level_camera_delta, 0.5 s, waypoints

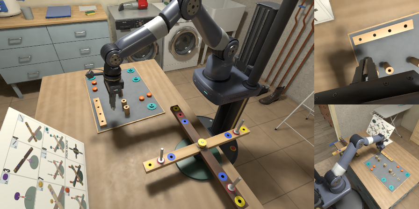R -189 522 581, -13 99 -6, -42 0 91, 8. Base. Camera 636, 1 67 74, 100 -2 0

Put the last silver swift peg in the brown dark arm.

R694455466501502499492 B500500500
